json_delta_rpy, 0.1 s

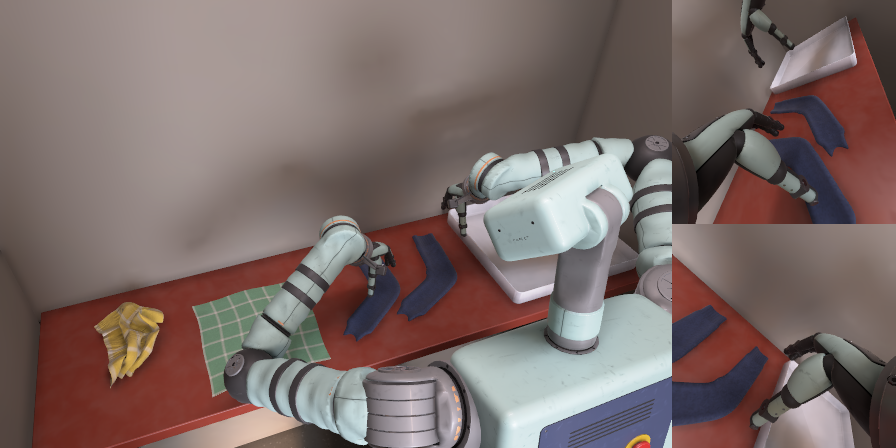R 541 -125 171, 0 0 -100, 99 -12 0, 81, tips 13 -10 103, 18 89 104, 3 90 105. L 483 80 113, -9 -13 -99, -64 77 -4, 81, tips 13 10 103, 18 -89 104, 3 -90 105. Base. Camera -272 462 947, 73 -27 -63, -36 -93 -1

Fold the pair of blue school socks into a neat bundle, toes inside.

{"left": {"position": {"x": -4.5, "y": -17.4, "z": -0.5}, "rotation": {"roll": 1.8, "pitch": -1.4, "yaw": -3.3}}}
